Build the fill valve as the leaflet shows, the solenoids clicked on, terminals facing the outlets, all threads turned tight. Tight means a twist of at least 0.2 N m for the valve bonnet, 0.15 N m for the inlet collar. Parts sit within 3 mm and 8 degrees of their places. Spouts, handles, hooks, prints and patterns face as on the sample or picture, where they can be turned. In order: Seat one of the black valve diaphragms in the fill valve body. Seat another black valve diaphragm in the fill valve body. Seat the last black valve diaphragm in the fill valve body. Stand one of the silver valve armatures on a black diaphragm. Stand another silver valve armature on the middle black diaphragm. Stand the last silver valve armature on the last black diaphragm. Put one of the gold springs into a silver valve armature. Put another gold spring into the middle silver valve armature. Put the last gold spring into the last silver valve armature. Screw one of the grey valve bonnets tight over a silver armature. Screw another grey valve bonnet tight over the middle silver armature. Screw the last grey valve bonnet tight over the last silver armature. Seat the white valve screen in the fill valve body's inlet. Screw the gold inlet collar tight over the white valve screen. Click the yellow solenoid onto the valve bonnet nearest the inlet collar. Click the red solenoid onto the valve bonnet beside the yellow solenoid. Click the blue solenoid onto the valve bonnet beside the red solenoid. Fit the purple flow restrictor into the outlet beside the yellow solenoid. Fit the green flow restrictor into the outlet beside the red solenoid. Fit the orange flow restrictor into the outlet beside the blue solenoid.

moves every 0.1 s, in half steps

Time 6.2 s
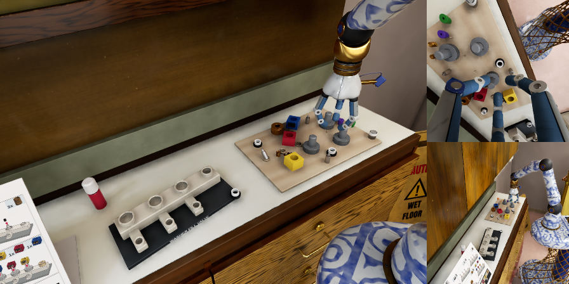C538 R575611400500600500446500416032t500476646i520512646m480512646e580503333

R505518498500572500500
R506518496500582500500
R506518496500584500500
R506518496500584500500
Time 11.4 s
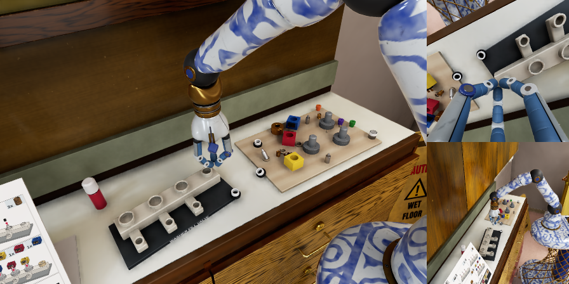C538 R491615373500600500409500542005t500491647i510506647m490506647e544511327

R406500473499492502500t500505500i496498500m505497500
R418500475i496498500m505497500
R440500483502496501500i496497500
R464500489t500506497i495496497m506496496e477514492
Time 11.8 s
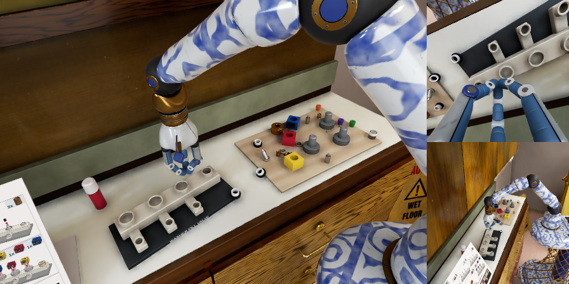C538 R472615367501600501407500537000t500493648i507505648m493504648e534517327

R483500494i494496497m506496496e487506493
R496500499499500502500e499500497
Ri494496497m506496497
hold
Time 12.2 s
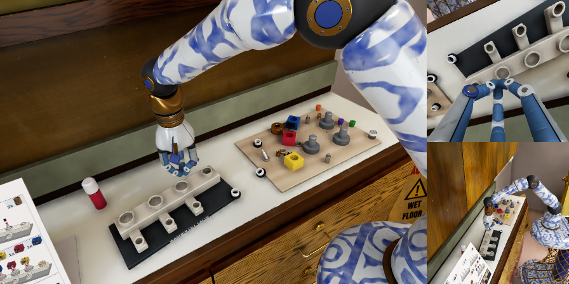C538 R471615367500600500407500537000t500494647i507504647m493504648e533518326

R502498501
R502486501
R506476500t500505498i495497497m506497497
R526476499t500499499i500500498m501500498
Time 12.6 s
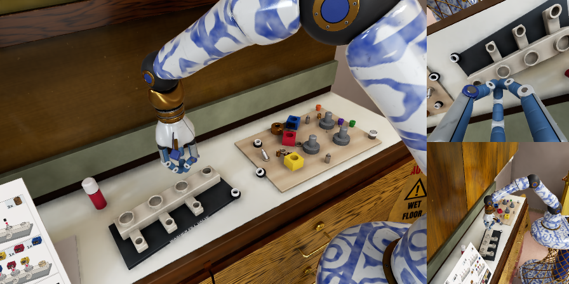C538 R472612367500600500407499537000t500494648i507504647m493504648e534517325

R546484495500498500500t500489499i508505499m492505499
R570500493t500482499i514508499m486508499
R588520491498498499500m486508500
R594536491498498499500m491505500
